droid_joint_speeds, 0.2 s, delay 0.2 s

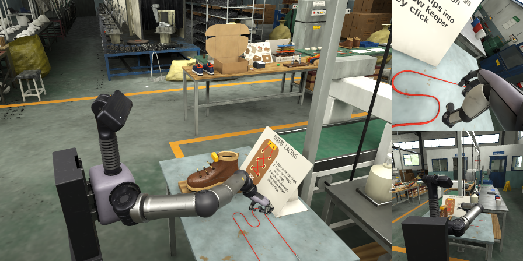R joints 109 41 60 83 -111 -72 90, 616 -238 69, 0 0 -100, 73 -68 0, 27, tips 13 12 91, 13 65 92, 5 36 63, -9 33 56. Torso joints 677. Base. Camera -75 -1008 968, 39 81 -44, 90 -44 -1

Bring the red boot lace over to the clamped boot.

[-0.04, 0.00, 0.02, -0.01, -0.03, 0.00, 0.01, 0.89, 0.002, 0.011, 0.001, 0.000, 0.000, 0.000, 0.000, 0.000, 0.000, 0.000, 0.000, 0.000, 0.001, 0.000, 0.000, 0.00]
